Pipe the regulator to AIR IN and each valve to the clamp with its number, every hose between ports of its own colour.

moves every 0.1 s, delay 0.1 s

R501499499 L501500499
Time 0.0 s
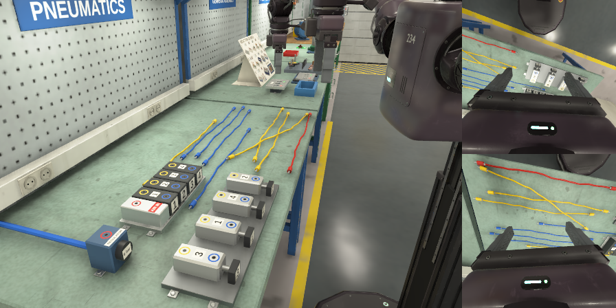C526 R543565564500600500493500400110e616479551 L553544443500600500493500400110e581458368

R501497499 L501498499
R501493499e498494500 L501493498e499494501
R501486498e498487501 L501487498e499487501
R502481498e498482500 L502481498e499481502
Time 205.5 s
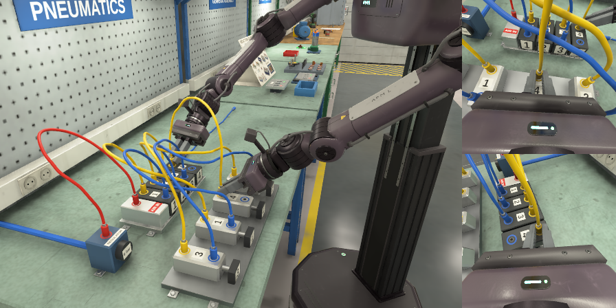C526 R456612467456558432416500554012e533530557 L494612427422560519524500597012e598522384

R502507503502500499500 L503507499499500498500
R502502501500500500500 L502502500499500499500
R501498500499500500500 L501498501500500500500
R501497500
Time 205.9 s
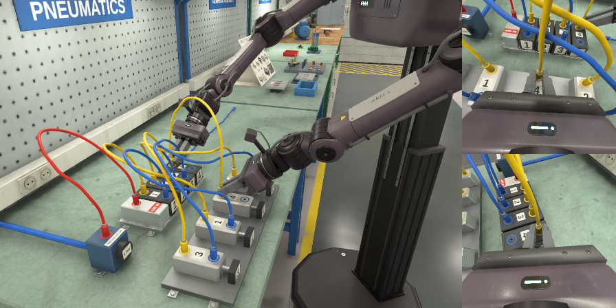C526 R456612467456558431416500554012e533530559 L494612427422560519524500597012e599522383

L500497501
L500497501500500501500
hold
hold
L502499501500500500500
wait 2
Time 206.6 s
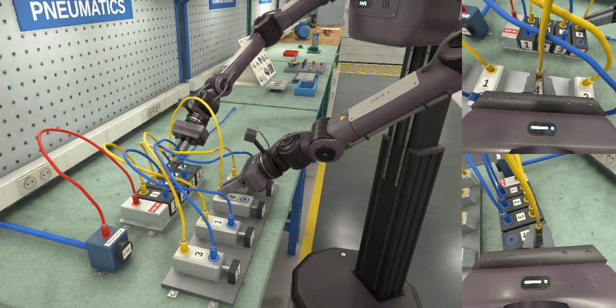C526 R456612467456558432416500554012e533530560 L494612427422560519524500597012e599522382

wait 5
R501497500499500501510 L501499501500500500510
hold
hold
hold
L502499500
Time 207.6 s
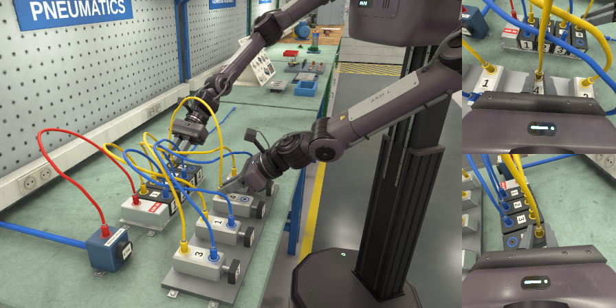C526 R456611466456557431416500554022e533529560 L494612427422560519524500597022e599522383

hold
hold
R505498504 L505497499
R508493511501500499500 L511492498
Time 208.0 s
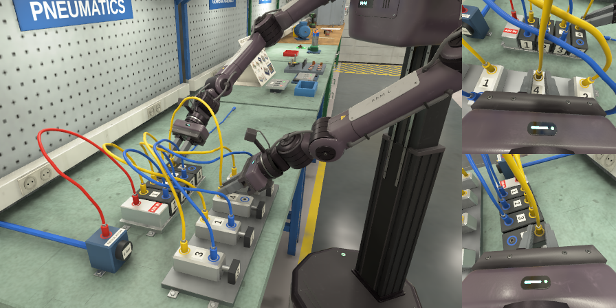C526 R457611467456557431416500554022e533529561 L495611427422560519524500597022e600521382

R515486522503499498500 L524484497498502498500
R523478532505498498500 L538477498495504496500
R530475541509495497500 L549473503491508492500
R535475546515491495500 L555474511487514487500
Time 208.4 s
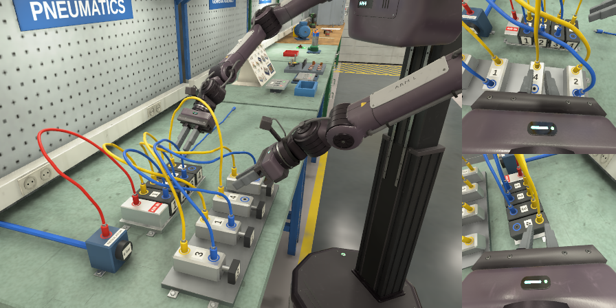C526 R466603480460565435414498551022e534521579 L510603426428567519530505595022e610512374

R536480549519488493500 L554478518485518484500
R535486550521486492500 L551484523485519483500
R535491551522484491500 L545489528486520482500e481485501
R536493554522481490500 L539493534487522482500e463489509
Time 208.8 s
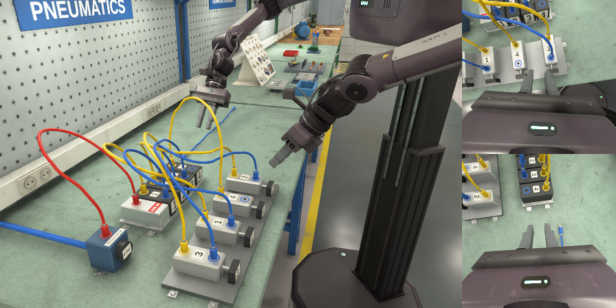C526 R481596502480585452405495531022e535507592 L532595437453586520558513580022e611503370

R536498554521480490500 L530497538488521482500e449496518
R533502552518481491500 L521501539490519484500
R527504542514484492500 L512503534493514487500
R519503529509488494500 L505503525495509491500
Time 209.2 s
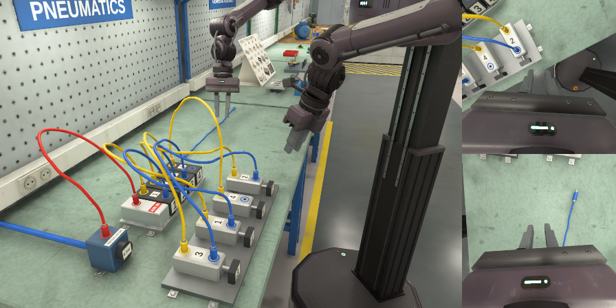C526 R494596524501596474400502504022e537500596 L541595453479596516580507559022e590502379

R511502515505493496500 L502502513497505495500
L502501504
hold
hold
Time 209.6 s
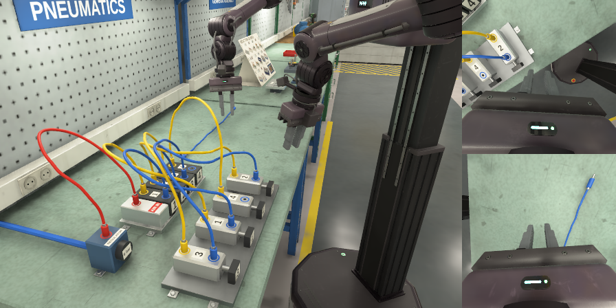C526 R497597528506597478400506498022e536500596 L541595456484598515583505556022e585503383

hold
hold
hold
L501500499
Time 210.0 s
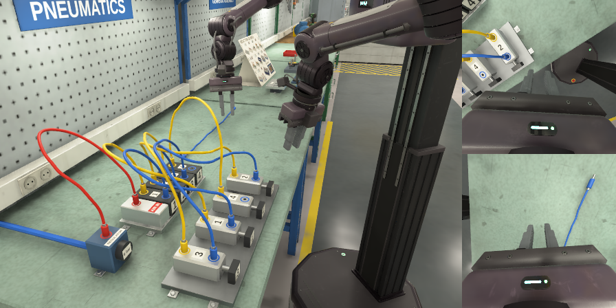C526 R497597528506597478400506498022e536500595 L541595456484598515583505556022e585503383

hold
hold
hold
B501499496
B504497487
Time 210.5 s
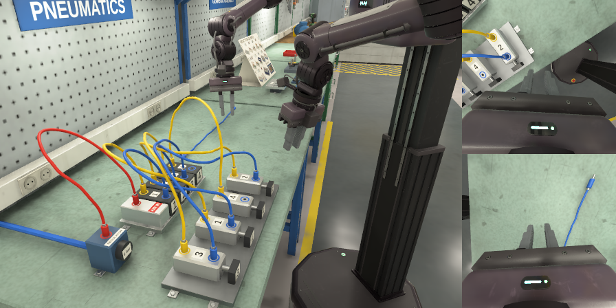C526 R497597528506597478400506498022e536500596 L541596456484598515583505555022e584503383

B507494474
B511492462
B514489451
L500500502 B516487441
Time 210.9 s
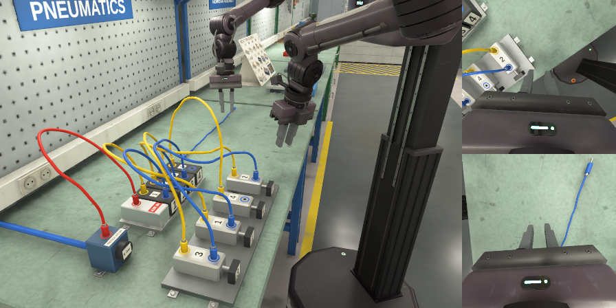C526 R496597541504597478400506507022e542500607 L533596465485598516588505548022e566503391

B518485434
B519483429
B520483427
B520483426
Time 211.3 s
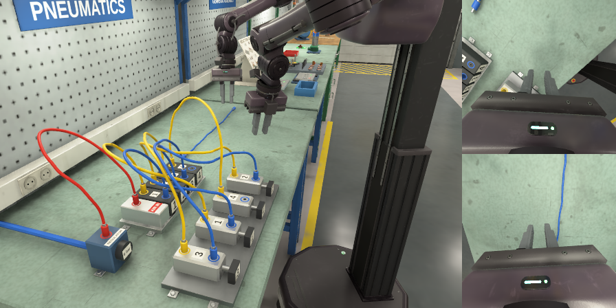C526 R497597572499597478404506528022e557500628 L518596490489598519596505528022e534503411

B520483427
B518484431
B517486438
B515488446
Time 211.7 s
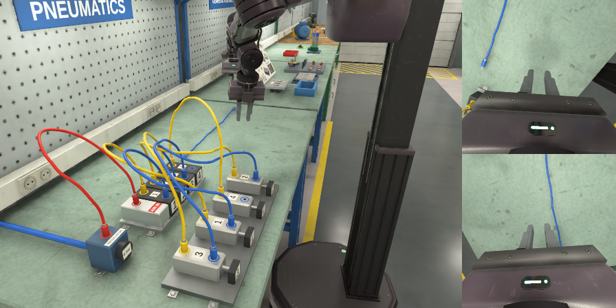C526 R505597604494597478412506548022e576500644 L508596519494598521600505507022e507503437

B512490456
B509493467
B506496480
B502498492
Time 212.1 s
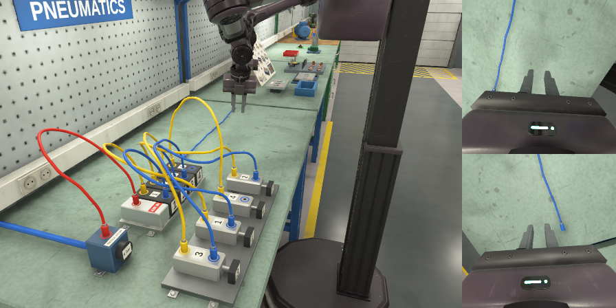C526 R513597621492597479419506558022e586500651 L506596536496598521600505494022e496503452

hold
R501499498501500500500
hold
hold
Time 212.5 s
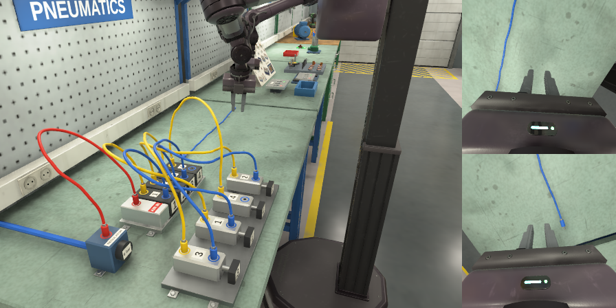C526 R514597621492598480419505559022e586500651 L506596537496598522600505494022e496503453

hold
hold
hold
hold
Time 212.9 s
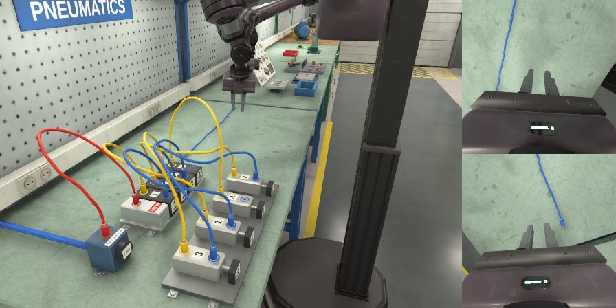C526 R514597621492598479419506559022e586500651 L506596537496598521600505494022e496503453

R498500500503499497500 L494501494497501501500
R494502503506498494500 L485504488493501502500
R490505507511497490500 L472508480487503502500
R488508510517496487500 L460510472482505503500
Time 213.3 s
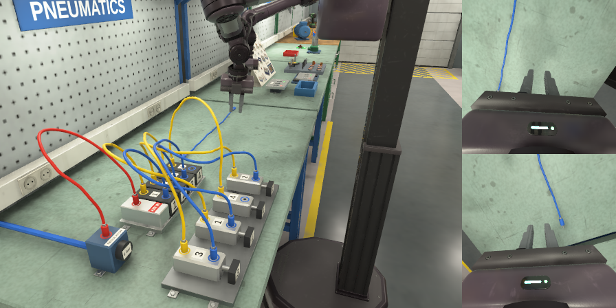C526 R512598623498599486419507558022e577501648 L501597534495599514599506492022e495501456

R488509511522493487500e443499472 L454509467478506504500
R490508512526491488500e441492466 L453509463476507504500e494484539
R492506514527489490500e444488460 L453507461474508504500e495479549
R492504516526487492500e452493458 L452506460473508504500e500489553
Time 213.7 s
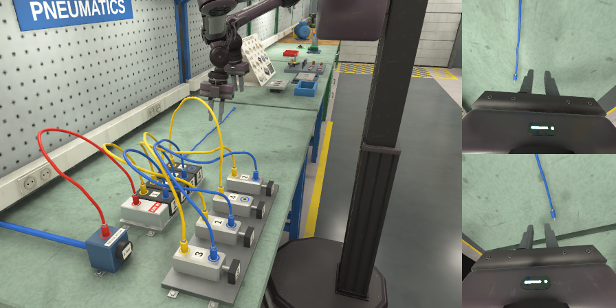C526 R507603628516597520414504550022e553498634 L481602519490598481598506480022e492495472

R492505517523487493500e463504459 L454508464474506504500
R492508515519488494500 L460511470477504504500
R495511509512492496500 L473512480484503503500
R498511504507496497500 L487511489492502501500
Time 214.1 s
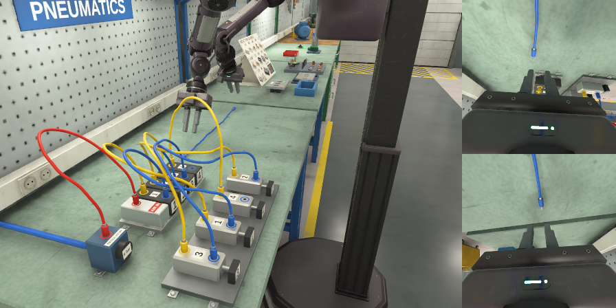C526 R503606635518583552406500534022e541501619 L461606504483584448596501470022e495500491

R500506501 L496507495497501501500
L501502498499501501500
hold
hold
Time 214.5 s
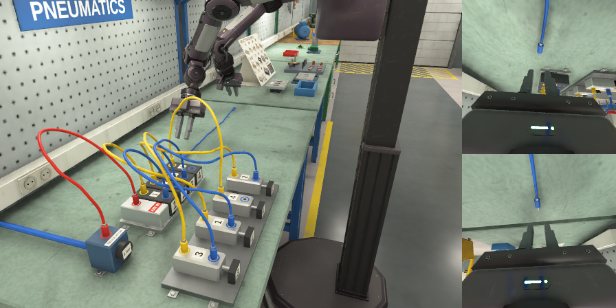C526 R502609635519581556405500532022e540504617 L459609502482581444595500469022e497502493

L501500499
hold
L501500498
hold
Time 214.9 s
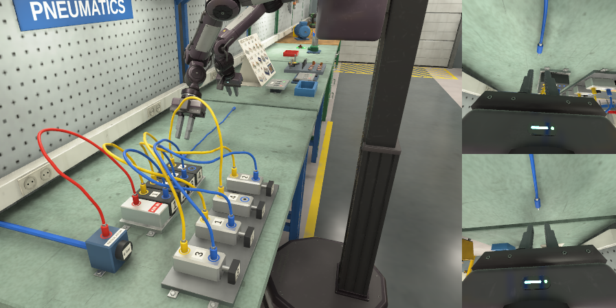C526 R502609636519581556405500532022e540504617 L459609503481581444595500469022e497503493

hold
hold
hold
R502514500 L501514501500501500500
R502529500 L501529502500503500500
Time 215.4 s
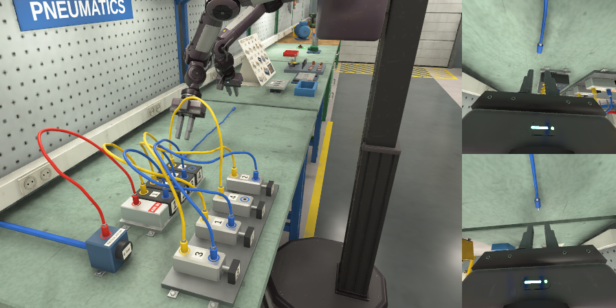C526 R502609636519581556405500532022e540505615 L459609502481581444595500469022e497505494

R502535499 L502534502
R501531499 L501531501500501500500e519534514
R501523499 L502523500e517529510
R501513499 L502513498e512519507
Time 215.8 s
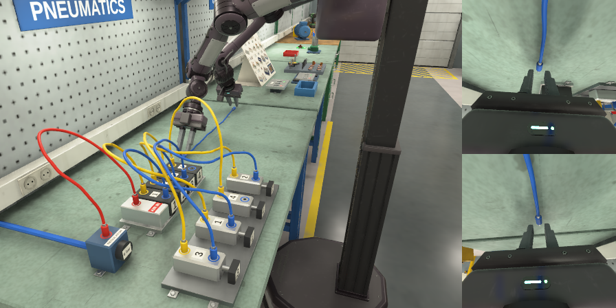C526 R502624636519581556405500532022e540516607 L459624504481581445594499466022e504517499

R502505499 L501505498
hold
R502500499500500500478 L502501499500500500478
hold
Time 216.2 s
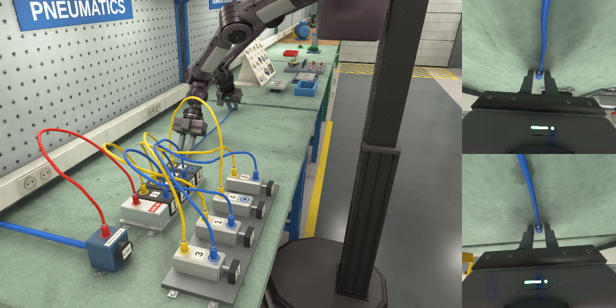C526 R502626636519581556405500532022e540518606 L459626503480581445594500466022e505519500

hold
hold
hold
hold
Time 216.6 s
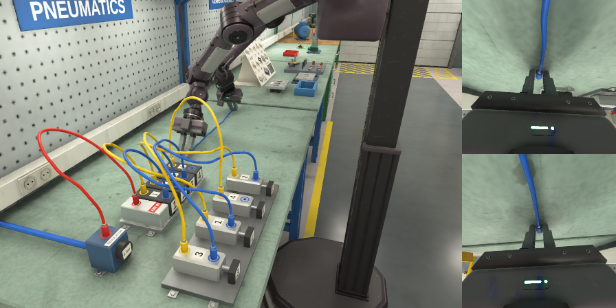C526 R502626635519581556405500532012e540518606 L459626503480581444594500466012e505519500

hold
hold
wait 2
R500493499497499501500 L502493501503500499500
R499484496494500502500 L504484504506500497500
